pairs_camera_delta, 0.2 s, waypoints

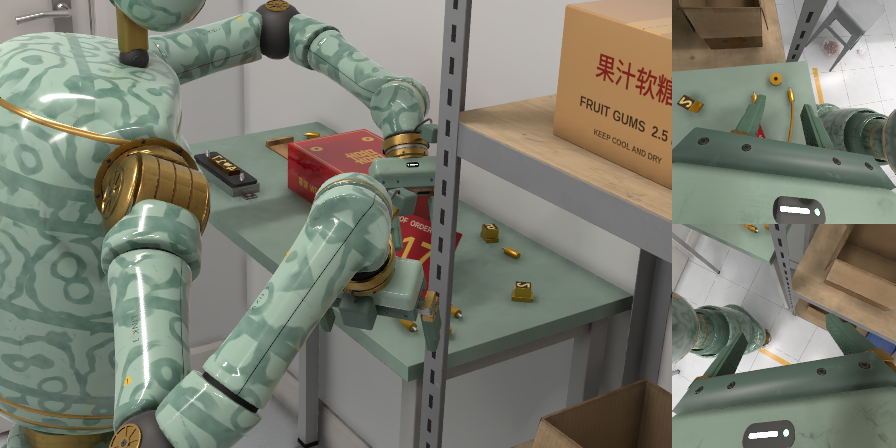R 48 115 1230, 16 57 81, 94 15 -29, 110. L 118 24 1607, 11 96 -26, -98 6 -19, 50. Base. Camera 1581, 2 -91 -40

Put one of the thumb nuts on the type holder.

R: position x=+0 y=+0 z=+0 rotation rx=+0.1 ry=+0.0 rz=+0.0 | L: position x=+27 y=+41 z=-27 rotation rx=-0.1 ry=+1.6 rz=+0.2 | base forward=+0 left=+0 turn_left=+0.0
